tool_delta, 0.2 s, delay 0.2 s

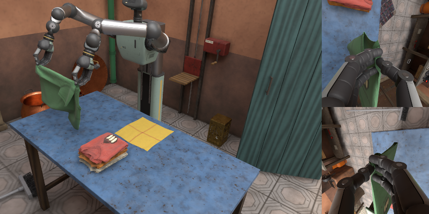R -697 568 1489, -31 87 -39, 56 50 66, 0, tips 0 -11 145, 23 -3 145, 0 6 149, -23 -2 145. L -397 568 1240, -31 87 -38, -56 -49 -67, 1, tips 0 10 145, 23 5 144, 0 -8 148, -23 0 145. Base. Camera 1716, 3 48 87, 100 -6 0

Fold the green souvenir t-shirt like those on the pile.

R499483486503500499500t500512494i500500500m500488495r500500500 L501516487497500499499t500489495i500500500m500510496r500503498 B500500500
